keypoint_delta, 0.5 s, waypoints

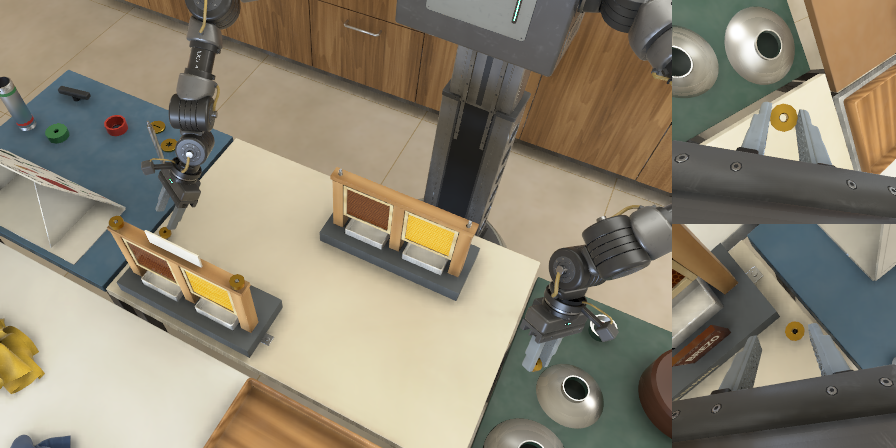R -415 1128 827, -46 84 -30, -56 -1 83, 54. L 357 1027 417, -19 88 -43, -87 -35 -35, 28. Base. Camera 1210, -1 82 58, 100 1 0

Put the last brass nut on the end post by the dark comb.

R481564501498499499500500501 L500500500525510510476490490 B500500500
